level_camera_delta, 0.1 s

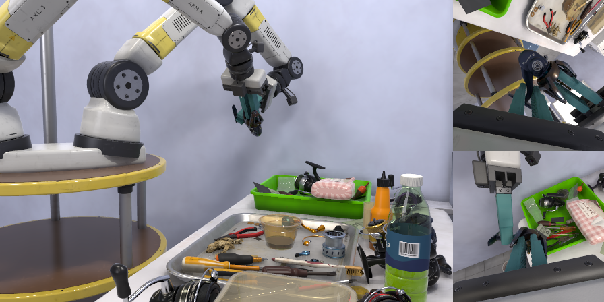R 74 33 1165, 23 76 61, 88 11 -47, 11. L 45 43 1213, -59 57 -56, 10 -64 -76, 14. Camera 314, 0 12 99, 100 -1 0

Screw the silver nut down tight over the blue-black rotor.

R500500501512540532489 L500500499500500499486
